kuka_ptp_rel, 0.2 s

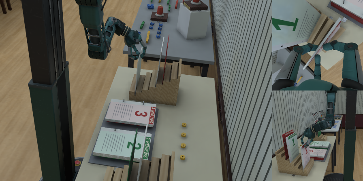R joints -89 16 86 -67 -93 -102, 256 392 981, 46 1 -89, -89 -1 -46, 20, tips 0 -5 146, 22 12 137, -21 12 137. Torso joints 819. Base. Camera 445 -1264 1900, -10 82 -57, 99 16 6

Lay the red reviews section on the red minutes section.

GRIP(23.6)
SET_index({index_x -1.9, index_y -0.7, index_z -0.8})
SET_middle({middle_x 1.6, middle_y -0.6, middle_z 0.1})
